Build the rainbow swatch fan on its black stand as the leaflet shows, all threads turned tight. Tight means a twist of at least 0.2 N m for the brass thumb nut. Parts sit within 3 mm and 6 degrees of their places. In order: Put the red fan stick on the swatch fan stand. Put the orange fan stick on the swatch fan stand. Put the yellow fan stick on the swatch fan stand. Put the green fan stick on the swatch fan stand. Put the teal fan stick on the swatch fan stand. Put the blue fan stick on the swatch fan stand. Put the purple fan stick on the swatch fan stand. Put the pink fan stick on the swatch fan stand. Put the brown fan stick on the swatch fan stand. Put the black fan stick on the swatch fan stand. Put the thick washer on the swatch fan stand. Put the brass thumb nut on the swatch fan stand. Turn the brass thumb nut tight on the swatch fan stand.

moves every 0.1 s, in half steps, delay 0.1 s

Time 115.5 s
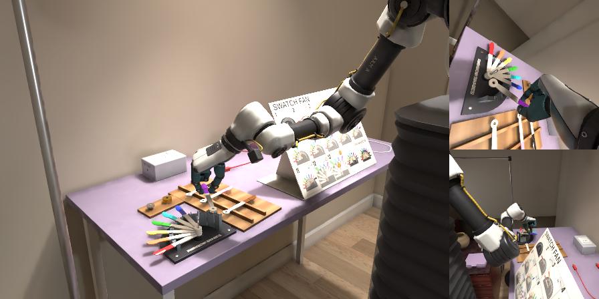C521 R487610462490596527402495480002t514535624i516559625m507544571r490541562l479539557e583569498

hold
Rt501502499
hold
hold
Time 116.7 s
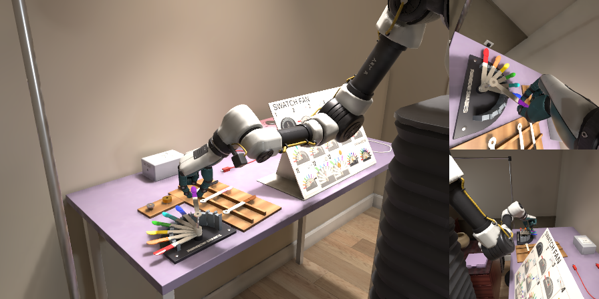C521 R480610457492596528401495485002t515534624i516559625m507544571r490541562l479539557e578572488

R498502501
R498502501
R498502499
R499502498
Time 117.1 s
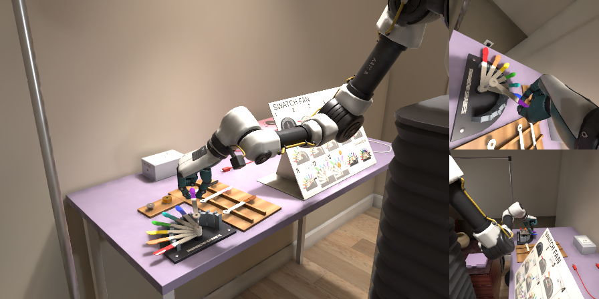C521 R479611458491596528401495485002t515534624i516559625m507544571r490541562l479539557e577572487

hold
R502500501
R502500501
R500502500
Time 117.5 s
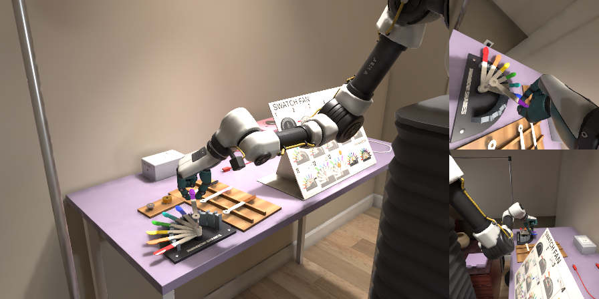C521 R479612458491596528401495485002t515534624i516559625m507544571r490541562l479539557e577572487

R501502496
R503502495
R503504497
R502506499
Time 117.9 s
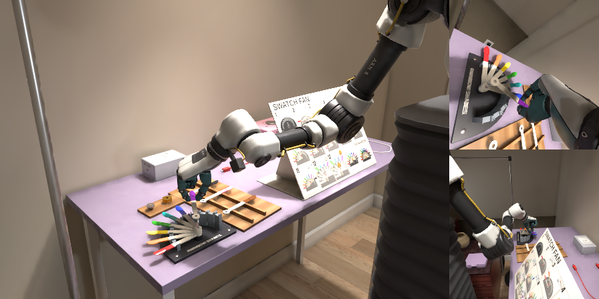C521 R479613458491596528401495485002t515534624i516559625m507544571r490541562l479539557e578572487

R500506500
hold
R501500498
hold
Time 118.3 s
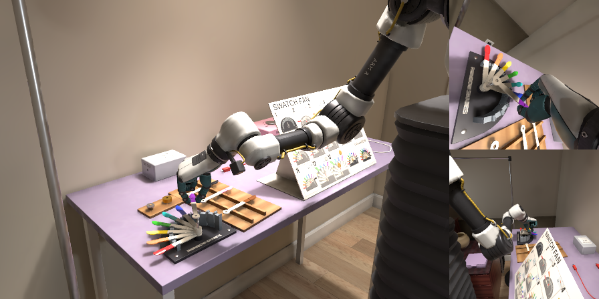C521 R479615458491596528401495485002t515534624i516559625m507544571r490541562l479539557e578572486

hold
hold
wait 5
R503488497504498501500
R507480496509496502500
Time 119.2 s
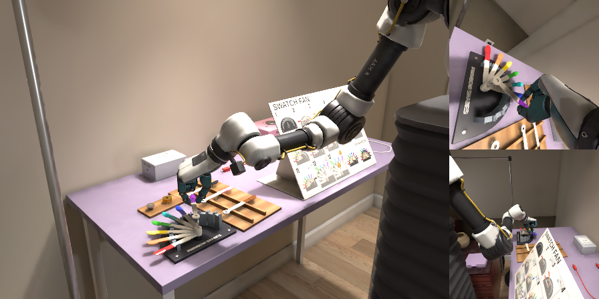C521 R479614458491595528401495485002t515534624i516559625m507544571r490541562l479539557e578572486

R509480494511494501500
R509486495511494501500
R504494499
R498500501
